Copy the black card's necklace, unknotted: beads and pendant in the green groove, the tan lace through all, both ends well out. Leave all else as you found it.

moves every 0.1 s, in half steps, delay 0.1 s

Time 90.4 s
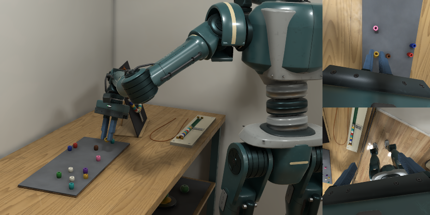C516 R577559657499600499597501525110e641522692 L462630610485596477410497543015e490569551

L614500586543494480500
L611500589540496480500
L608500592538496483500
L607500593535496483500
L603498595531498485500e534554537
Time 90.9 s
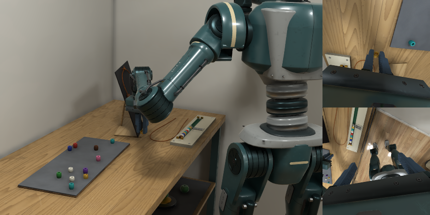C516 R577559657499600500597501525110e641522692 L492631633502599513408497538015e501582551

L597498598528498488500e533556550
L595498601524496489500e531554558
L592500601521498489500e531552567
L589500601519498491500e535550574
L589500601518498492500e541546579
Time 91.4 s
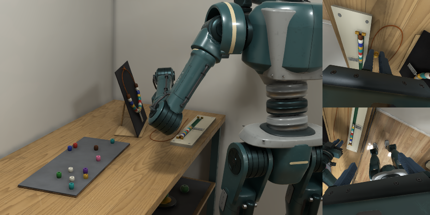C516 R577559657499600500597501525110e641522692 L518631659512593535407499536015e510596565

L586504601517498494500e546540580
L580508599515500492500e547534576
L562514577511500494500
L542518552508500497500
L521514525
